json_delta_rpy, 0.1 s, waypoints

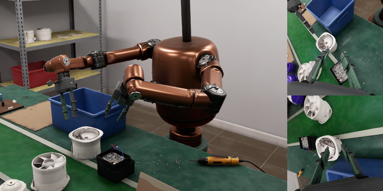R 760 -24 185, 5 45 -89, 41 -82 -40, 48. L 652 232 256, 3 -57 -82, -73 55 -41, 48. Camera 1335 1463 857, -53 -78 -34, -83 56 3

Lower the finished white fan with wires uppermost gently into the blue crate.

{"right": {"position": {"x": 1.8, "y": 4.0, "z": -0.6}, "rotation": {"roll": -0.7, "pitch": 1.0, "yaw": 0.3}}, "left": {"position": {"x": 24.8, "y": -52.4, "z": -60.0}, "rotation": {"roll": 7.8, "pitch": -6.3, "yaw": -16.6}}}
